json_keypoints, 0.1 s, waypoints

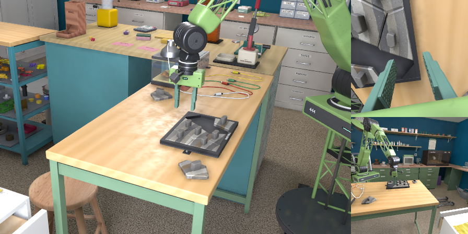R 819 0 64, 0 0 -100, 78 -63 0, 46. Base. Camera 1306 1069 554, -36 -84 -41, -93 37 6
{"arm": {"points": [819.1, 0.2, 184.5, 793.5, 21.2, 64.5, 844.9, -20.4, 64.5]}, "base": [0.0, 0.0, 0.000]}

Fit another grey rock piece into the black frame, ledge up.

{"arm": {"points": [816.2, -78.0, 186.7, 784.5, -68.6, 66.7, 848.2, -86.6, 66.7]}, "base": [-0.1, 0.3, 0.000]}
